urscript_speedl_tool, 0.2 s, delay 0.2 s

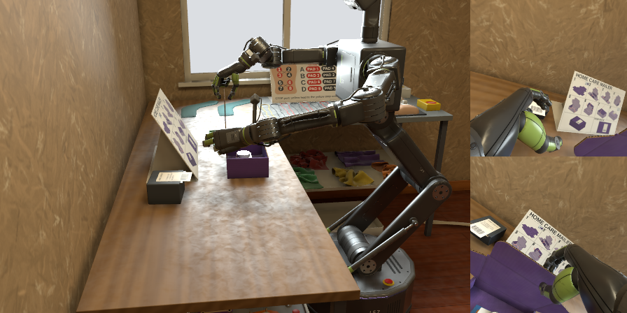R -48 403 1714, -16 99 -1, -99 -16 -3, 25, tips 15 27 124, 23 67 126, 6 67 125, -10 40 66, -21 39 60. L -59 482 1417, -24 48 84, 96 0 27, 63, tips 15 -8 124, 24 -86 125, 6 -86 125, -10 -40 66, -21 -39 59. Base. Camera 1447, -1 36 93, 100 2 0

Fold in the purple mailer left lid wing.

speedl(in_tool([0.000, 0.000, 0.000, 0.00, 0.00, 0.00]), a=5) # right
rq_move(222) # right
set_thumb([0.000, 0.016, -0.002]) # right
set_index([0.000, -0.016, 0.000]) # right
set_middle([0.000, -0.017, -0.002]) # right
set_ring([0.000, 0.000, 0.000]) # right
set_little([0.000, 0.000, 0.000]) # right
speedl(in_tool([0.000, 0.000, 0.000, 0.00, 0.00, 0.00]), a=5) # left
rq_move(89) # left
set_thumb([0.000, 0.000, 0.000]) # left
set_index([0.000, 0.000, 0.000]) # left
set_middle([0.000, 0.000, 0.000]) # left
set_ring([0.000, 0.000, 0.000]) # left
set_little([0.000, 0.000, 0.000]) # left
set_base([0.000, 0.000, 0.00])
